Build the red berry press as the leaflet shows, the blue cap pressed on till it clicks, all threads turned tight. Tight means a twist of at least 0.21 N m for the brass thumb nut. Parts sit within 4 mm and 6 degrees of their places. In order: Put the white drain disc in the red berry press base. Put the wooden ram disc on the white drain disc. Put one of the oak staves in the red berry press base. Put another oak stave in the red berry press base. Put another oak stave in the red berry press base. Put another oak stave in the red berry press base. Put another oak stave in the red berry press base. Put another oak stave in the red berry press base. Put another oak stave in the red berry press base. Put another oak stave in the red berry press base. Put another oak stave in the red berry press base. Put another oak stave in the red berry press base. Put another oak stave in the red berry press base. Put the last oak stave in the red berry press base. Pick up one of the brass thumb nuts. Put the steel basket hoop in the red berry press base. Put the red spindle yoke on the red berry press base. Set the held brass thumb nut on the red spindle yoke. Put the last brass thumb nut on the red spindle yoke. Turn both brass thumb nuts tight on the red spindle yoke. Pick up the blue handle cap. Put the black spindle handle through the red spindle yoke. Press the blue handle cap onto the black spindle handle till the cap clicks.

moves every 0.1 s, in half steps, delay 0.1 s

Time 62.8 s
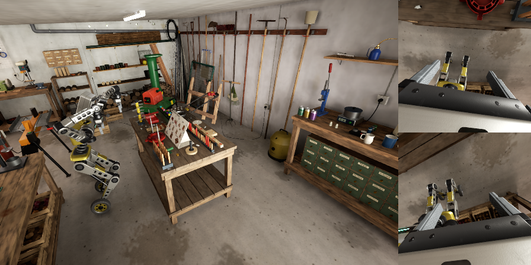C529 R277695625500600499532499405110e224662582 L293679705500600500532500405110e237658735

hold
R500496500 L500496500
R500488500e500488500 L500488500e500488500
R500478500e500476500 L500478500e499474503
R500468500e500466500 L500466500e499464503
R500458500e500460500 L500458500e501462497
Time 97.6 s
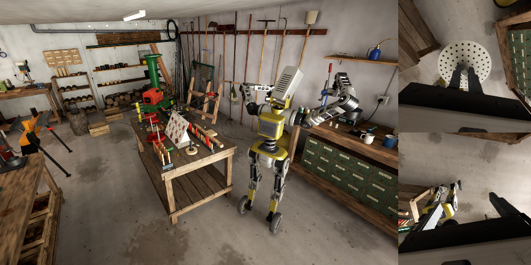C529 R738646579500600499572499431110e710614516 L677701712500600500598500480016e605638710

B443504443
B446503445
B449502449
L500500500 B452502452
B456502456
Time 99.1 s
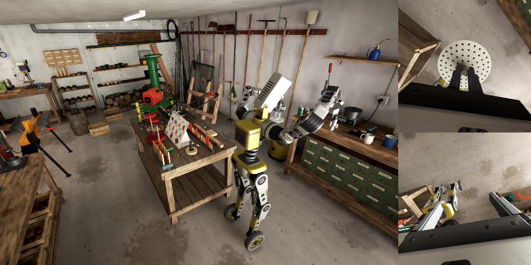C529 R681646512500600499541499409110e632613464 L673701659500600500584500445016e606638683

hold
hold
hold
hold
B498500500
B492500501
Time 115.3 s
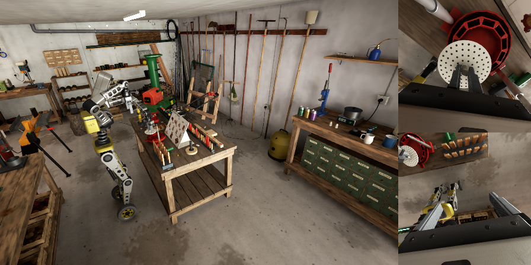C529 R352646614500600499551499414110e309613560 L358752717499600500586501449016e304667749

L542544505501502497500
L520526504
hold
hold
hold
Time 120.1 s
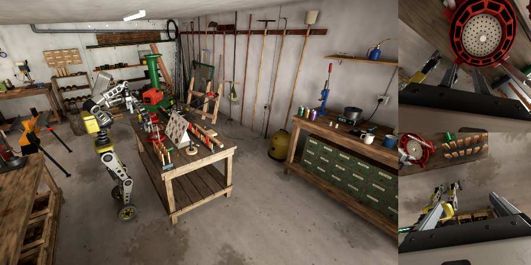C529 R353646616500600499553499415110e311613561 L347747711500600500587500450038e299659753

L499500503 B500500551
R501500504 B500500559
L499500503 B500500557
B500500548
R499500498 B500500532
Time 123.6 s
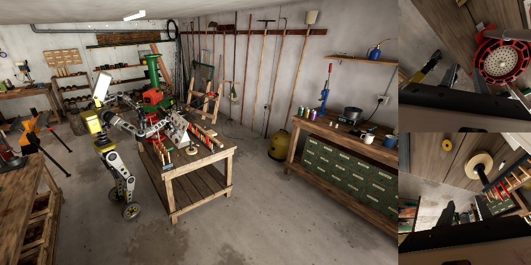C529 R447733643555582488526496597048e370693593 L333747729500600499595500470038e276659759

R593536555495454485500
R572536543496464489500
R550534527497476492500
R525522512
R511506500501498497500
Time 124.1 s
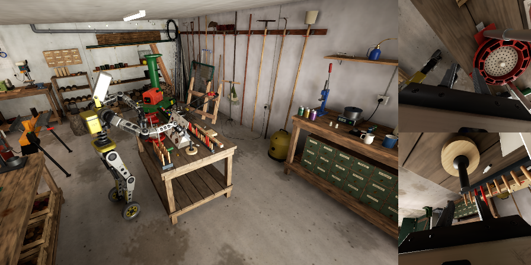C529 R466743655564577504493500600048e373698610 L333747729500600499595500470038e276659759

hold
hold
hold
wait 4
R508522506
R515542512
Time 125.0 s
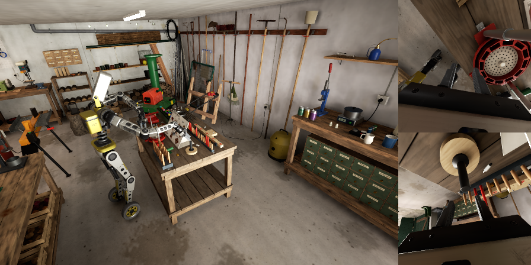C529 R467743655564577504494500600048e373698611 L332747729500600499595500470038e276659759

R513552512
R506550504
R500546500
R499538498
R500522500
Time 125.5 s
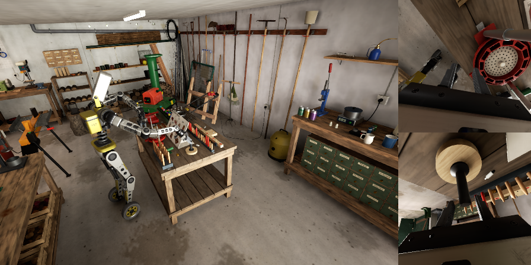C529 R469756656564577504493500600048e373701618 L333747729500600499595500470038e276659759

hold
hold
hold
hold
R500500500500500500460
R500500500500500500460
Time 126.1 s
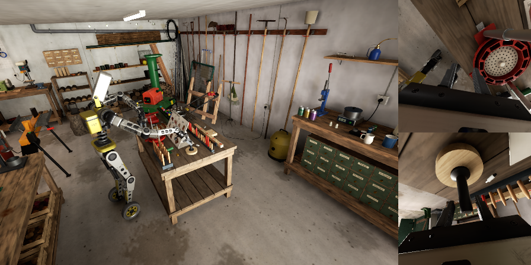C529 R469758656564577504493500600048e372701619 L333747729500600499595500470038e276659759

R500500500500500500470
hold
R500494500 L497500503
R500466500 L476500523
R500430500 L453500548
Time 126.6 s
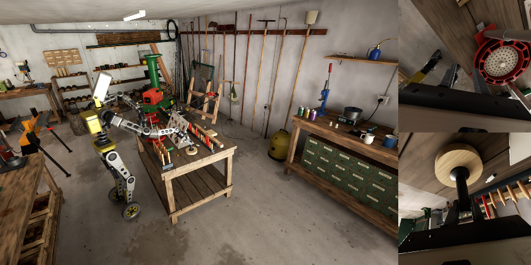C529 R469758656564577504493500600025e372701619 L332747730500600499595500470038e276659760

R500400500 L434498567
R498388501 L425500577
R500382500 L422500580
R500382500 L423500577e413490535
R502382499 L433500568e426490524
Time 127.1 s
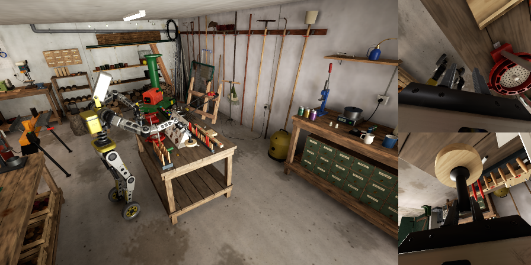C529 R468728656564577504494500600025e376692611 L312747751500600499595500470038e253656772

R502384499 L448500552e438502517
R500386500 L471500527
R501386502 L491500510
R499386503
R491392510 L500500500
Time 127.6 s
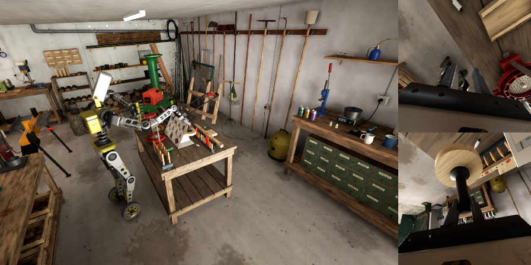C529 R469698656564577504494500600025e380681614 L305747758500600499595500470038e244656774

R466414531
R444444553
R430486567499502498500
R423518571
R420536574500502500500
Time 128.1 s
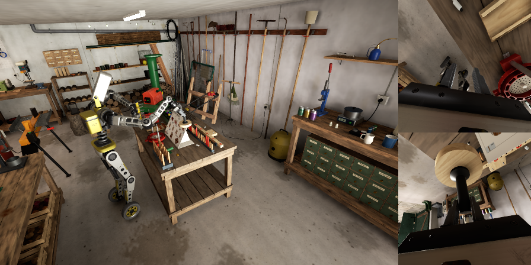C529 R454687670564576503494500600025e380680618 L304747758500600499595500470038e244656774

R421536572
R420536574501502502500
R421534572
R420534574500502500500
R421534572
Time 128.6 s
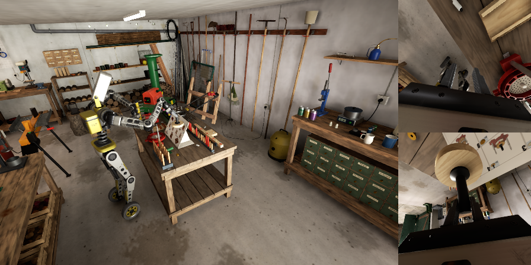C529 R435696687564577502496500600025e379686625 L304747758500600499595500470038e244656774

R421534572500502500500
R421534572
R419534572500502500500
R418534569
R415538561500502500500
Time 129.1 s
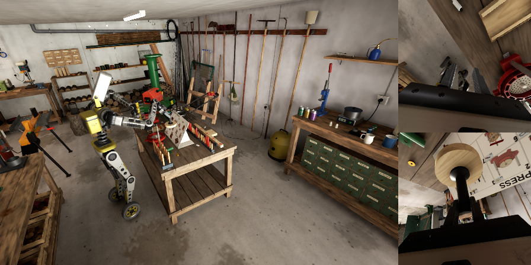C529 R412706709564576501498500600025e374693643 L304747758500600499595500470038e244656774

R414544551
R410550540500502500500
R407552532500502500500
R405556520501502502500e486508520
R407560511501502502500e502484512
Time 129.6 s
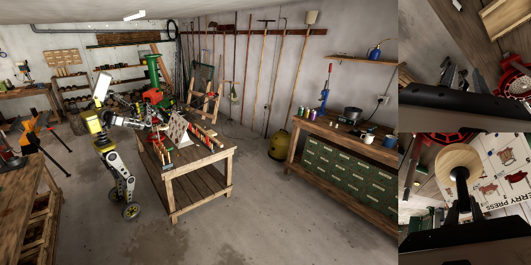C529 R390718719564576500500500600025e367700652 L304747758500600499595500470038e244656774

R408560502500504500500e503478516
R410560502e495488523
R430556501e488504519
R456548501
R478530499
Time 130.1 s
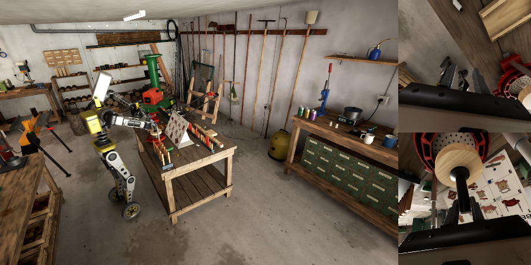C529 R368736720564577499502500600025e365699656 L304747758500600499595500470038e244656774

hold
hold
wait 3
R501496502
hold
hold
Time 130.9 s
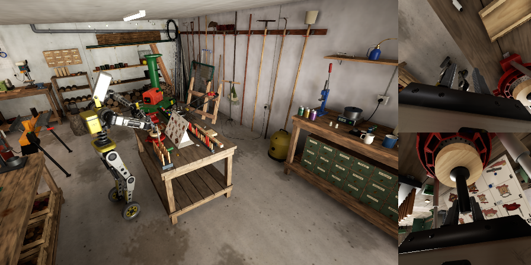C529 R367737720564577499502500600025e364700657 L304747758500600499595500470038e244656774

hold
R503510497
R507524495499500498500
R505532496
R499532498
R497532499
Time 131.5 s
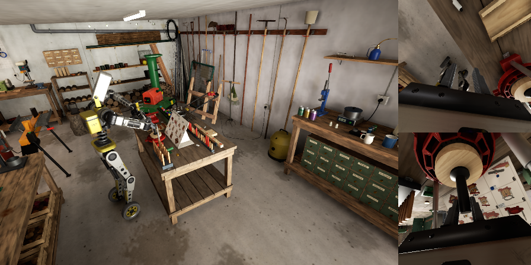C529 R368742719565576499502500600025e364701656 L304747758500600499595500470038e244656774

R500530500
R500518500
hold
hold
R500500500500500500521
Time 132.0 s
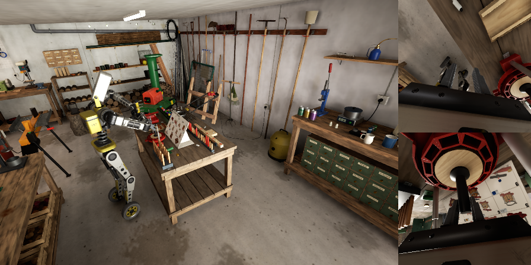C529 R368747719565576499502500600025e363703655 L304747758500600499595500470038e244656774

hold
hold
hold
R500484500
R500456500
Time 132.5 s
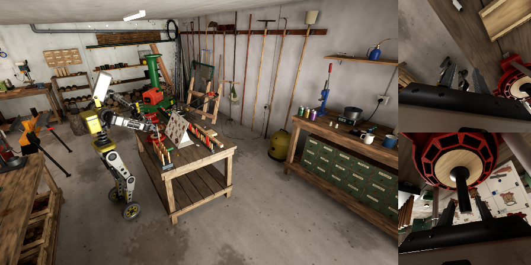C529 R368747719565576499502500600046e363703655 L304747758500600499595500470038e244656774

R499428496501502502500e517466507
R498410488501506504500e536422511
R497412467503514508482e549392500
R492432435503524516500e549394477
R487462409506534523500e542426451
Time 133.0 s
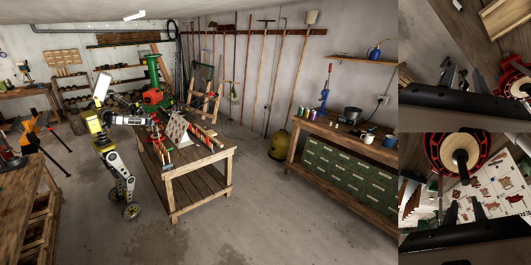C529 R367727715561579496508498600028e370688656 L304747758500600499595500470038e244656774

R487488396507540527500e537456430
R492504393508544529500e534466414
R499510392510546528500e532456398
R512510394512548530500e524454380
R527510402515548531500e512462364
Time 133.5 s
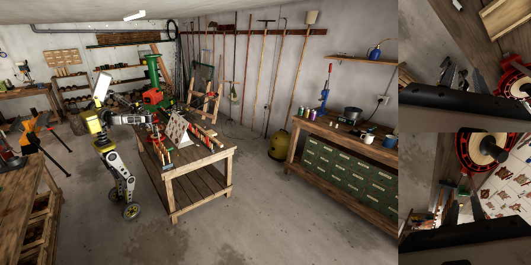C529 R366725685534593485549496587028e381671630 L304747758500600499595500470038e244656774

R544510413518548528500
R558510423519546525500
R567506432521544523500
R573506436520542521500
R565510448517536518500
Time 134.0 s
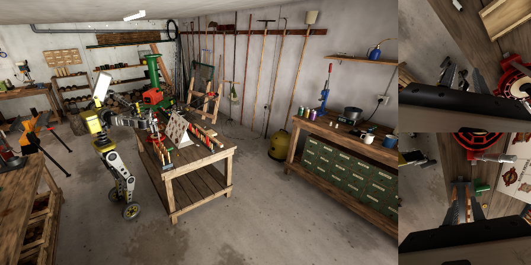C529 R381727664507600494581498559028e377669596 L304747758500600499595500470038e244656774

R549518464513526512500
R529520479506516506500
hold
R501502497
hold
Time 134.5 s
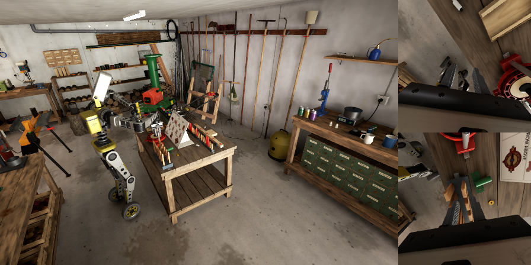C529 R388730659500600500588500547028e374669589 L304747758500600499595500470038e244656774

hold
R500532500
R499564498
R499574498
R499560498
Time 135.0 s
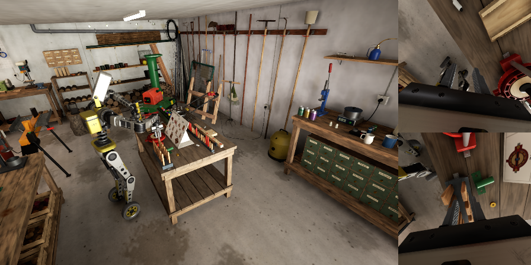C529 R388739659500600500588500548028e374671590 L304747758500600499595500470038e244656774

R498536501
R500512500
hold
hold
R500500500500500500472
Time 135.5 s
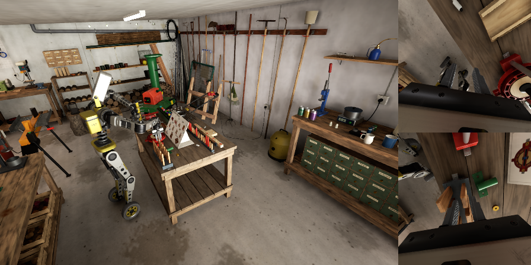C529 R388745658500600500588500548028e374673590 L304747758500600499595500470038e244656774

hold
hold
hold
R498494501
R498468501
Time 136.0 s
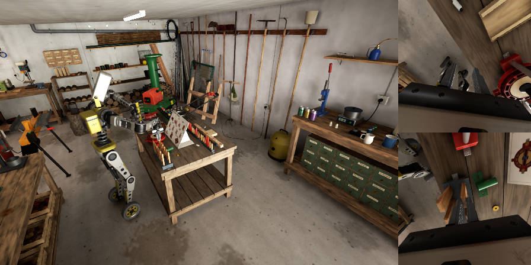C529 R388745658500600500588500548011e374673590 L304747758500600499595500470038e244656774

R497438503500502500500
R486426520500512500500
R468428543501526502500
R452446563501538502500
R440466576500546500500e527496571
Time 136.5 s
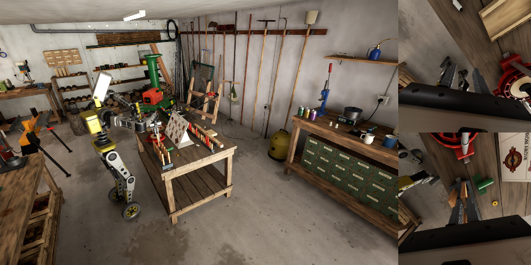C529 R382728667500600500595500532011e376671595 L304747758500600499595500470038e244656774

R435476582500552500500
R436476584500552500500
R436478584501552502500
R436478584501552502500
R436476584500552500500
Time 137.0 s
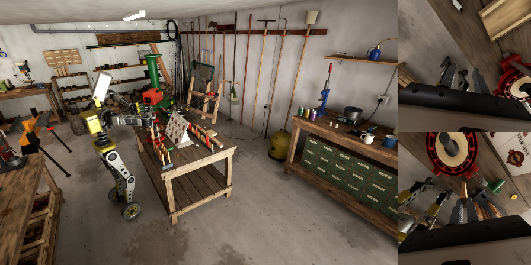C529 R366723687500600500600500490011e381671614 L304747758500600499595500470038e244656774

R438476583500554500500e497490601
R444482587502556499500e489488601
R456490594502556499500
R478502601501558502500
R497512602501558502500
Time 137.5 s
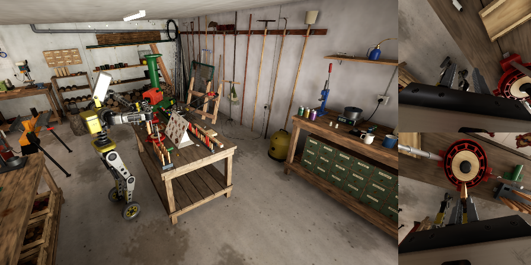C529 R352718711500600499582499443011e379669642 L304747758500600499595500470038e244656774

R516524600502556499500
R526530595502552499500
R525536572502538499500
R518536547502524499500
R512524521502512499500
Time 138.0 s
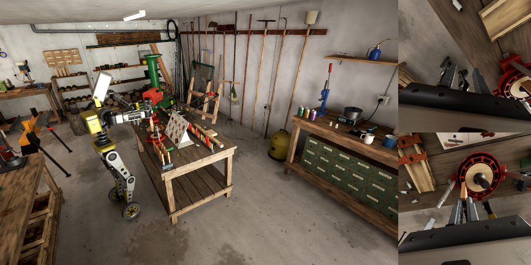C529 R356725734500600499551499414011e370672663 L304747758500600499595500470038e244656774

hold
hold
hold
R499512498
R499524496
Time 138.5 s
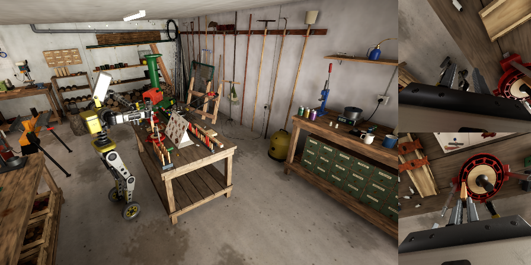C529 R357728736500600500548500412011e368673665 L304747758500600499595500470038e244656774

R499532496
R499532498e501508496
R500532500
R501530502
R500520500
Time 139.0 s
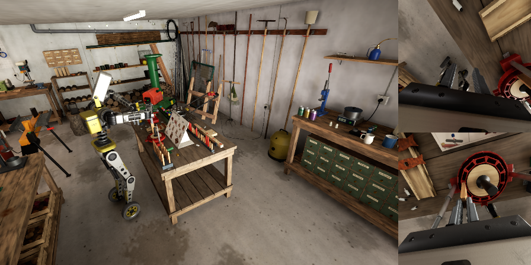C529 R357737735500600500548500412011e368677664 L304747758500600499595500470038e244656774

R500506500
hold
hold
R500500500500500500515
hold
hold
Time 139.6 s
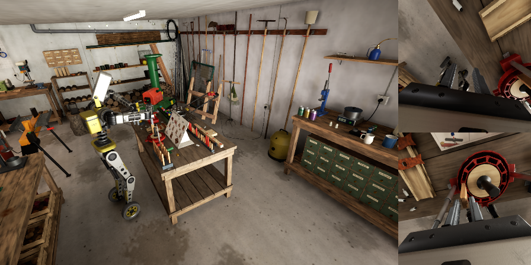C529 R357738735500600500548500412026e368678664 L304747758500600499595500470038e244656774

hold
R499484498
R500456494500496500500
R500442470500484500500
R501450436500468500503
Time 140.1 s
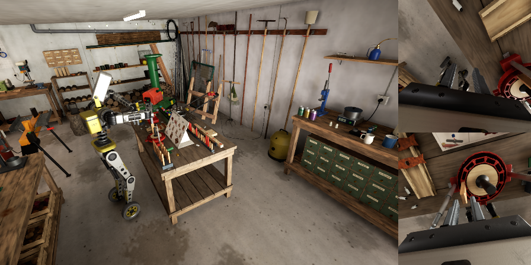C529 R357730733500600500552500415026e370674662 L304747758500600499595500470038e244656774

R504468408500456500500
R504482397500450500500
R504492395498448501500e534488408
R506498394498446501500
R510504395498444501500
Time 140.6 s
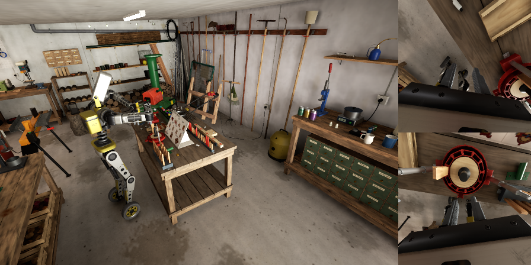C529 R358725709500600500581500442029e379672643 L304747758500600499595500470038e244656774

R514510394498444501500
R521516395497444499500
R527520400499446498500
R532528402500446500500
R535532405498446501500
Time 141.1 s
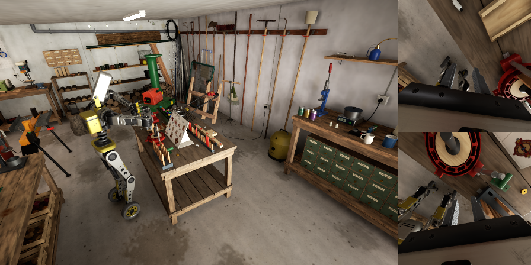C529 R363728682501600501599499489029e381672615 L304747758500600499595500470038e244656774

R538536408498446501500
R539538410498446501500
R539540412500448500500
R538542419500452500500
R528548440499464498500
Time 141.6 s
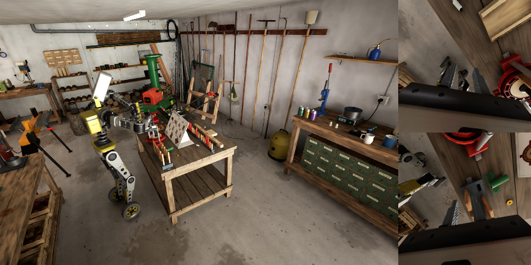C529 R373738657500600500593500536029e373672589 L304747758500600499595500470038e244656774

R514552472499482498500
R504542492500494500500
R500520500
hold
hold
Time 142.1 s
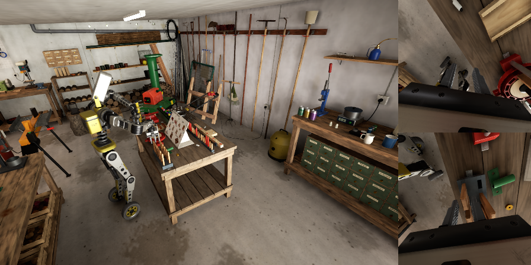C529 R376748651500600500588500548029e370672583 L304747758500600499595500470038e244656774

hold
hold
R500500500500500500471
hold
hold
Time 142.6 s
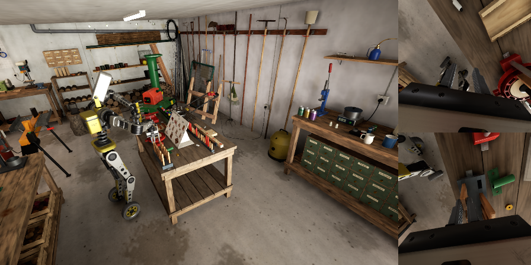C529 R376748651500600500588500548011e370672583 L304747758500600499595500470038e244656774

hold
R500484500
R500454500
R505426507500498500500
R511410519500494500500
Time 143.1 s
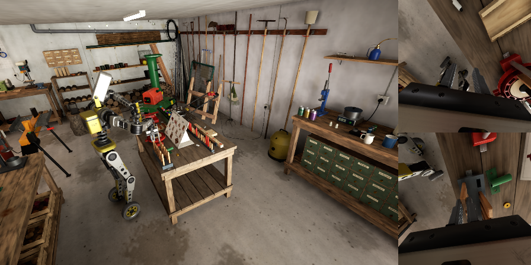C529 R376741652500600500588500548011e369671582 L304747758500600499595500470038e244656774

R523420543500486500500e523486535
R536450568500478500500e537490565
R547478585498472501500e543500587
R549492593499470498500
R548498596501470497500
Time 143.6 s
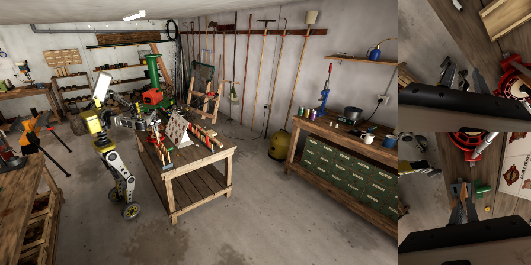C529 R384727668499600500578501563011e376669594 L304747758500600499595500470038e244656774

R545500599501468497500
R535500602500466500500
R522500605502464499500
R503500605501464497500
R485500603501464497500
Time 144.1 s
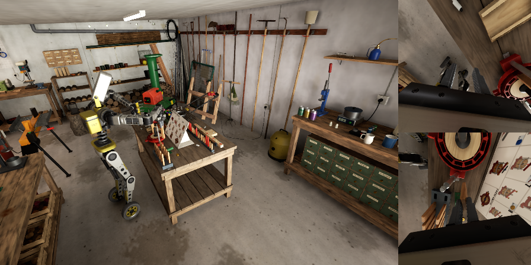C529 R393727694499600500555501584011e381671621 L304747758500600499595500470038e244656774

R467500600501464497500e488498593
R452500595502466499500e483496591
R442500588500468500500e478494582
R433500582500468500500
R431500581502468499500
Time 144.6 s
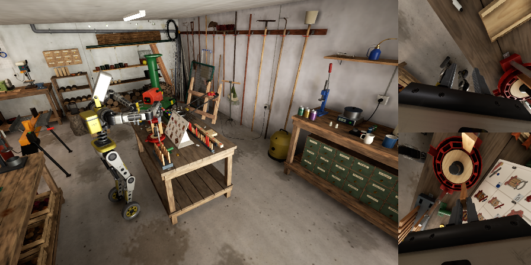C529 R382727720500600499526501597011e378670646 L304747758500600499595500470038e244656774

R430500579502470499500
R439506568500474500500
R458516549500482500500
R478520527502490499500
hold
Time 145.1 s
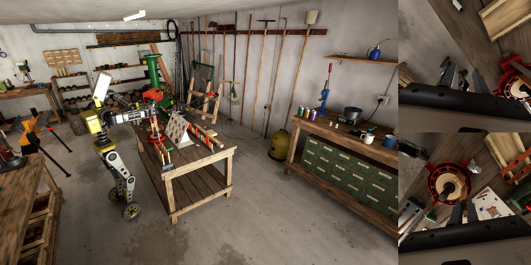C529 R366729737500600500503500600011e368672665 L304747758500600499595500470038e244656774

hold
R500500500
hold
R500506500498500501500
R503516501
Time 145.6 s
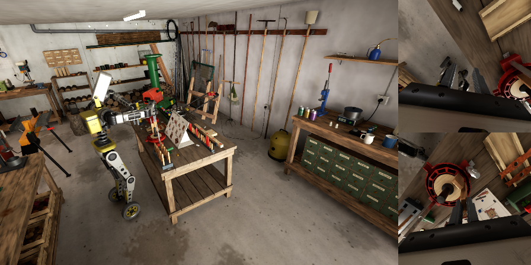C529 R366730738500600500503500600011e368672666 L304747758500600499595500470038e244656774

R504526501498502501500
R503532501
R500534500
R500534500
R500524500
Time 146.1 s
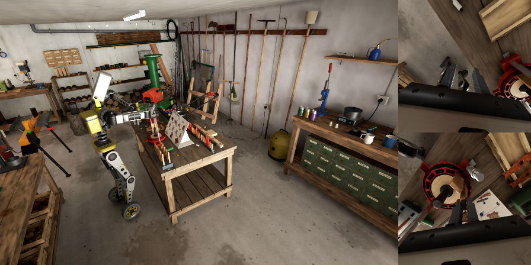C529 R367738738500600499503501600011e366677667 L304747758500600499595500470038e244656774

R500512500
hold
hold
R500500500500500500515
hold
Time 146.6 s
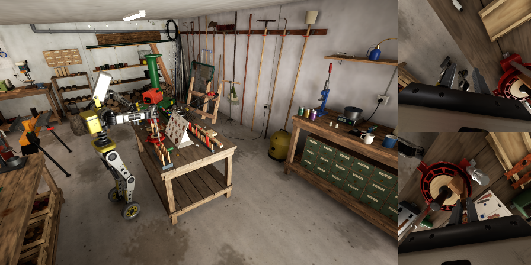C529 R367740738500600499503501600013e366678667 L304747758500600499595500470038e244656774

hold
hold
R502494499
R503466497e507476495
R507436489500504500503
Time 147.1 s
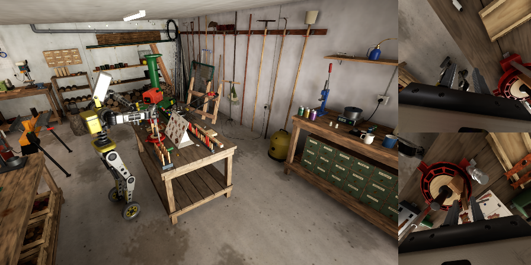C529 R367737737500600499503501600026e367676666 L304747758500600499595500470038e244656774

R526430466500512500500
R545444440501522502500
R561464420501530502500
R567478411500534500500e541490410
R565486407500534500500e535486412
